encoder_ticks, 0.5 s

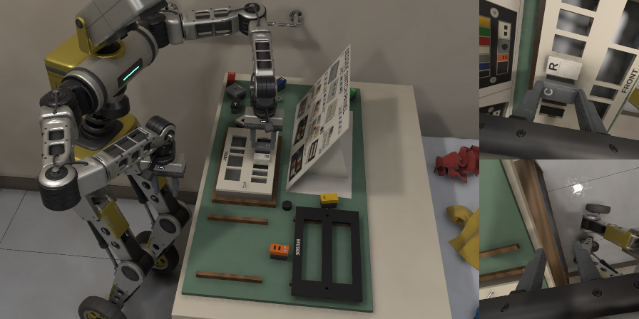R joints 94 55 -94 132 92 -88 -33, 320 -180 130, 0 0 -100, -94 -34 0, 40. L joints 96 38 -104 99 -87 79 -9, 453 152 94, 0 0 -100, -94 -34 0, 47. Torso joints 402. Base. Camera 1015 -1145 1311, -33 66 -67, 89 45 1
3123,2676,977,3553,3090,1046,1672,40,3141,2476,862,3175,1059,2945,1940,47,402,0,0,2048

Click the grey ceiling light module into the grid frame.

3122,2675,977,3551,3091,1046,1671,40,3116,2472,851,3169,1037,2923,1942,37,402,0,0,2048
